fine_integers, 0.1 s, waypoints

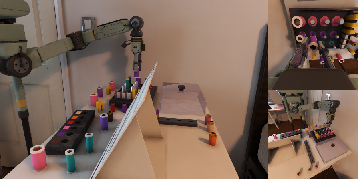R 730 330 168, 0 0 -100, -3 -100 0, 28. Base. Camera 925 -797 377, -18 94 -28, 98 18 -1
73032,33017,16763,31365,-432,-15,2839,0,0,0

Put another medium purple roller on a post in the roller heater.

73032,33017,15763,31395,-291,-44,1894,53,-14,-1
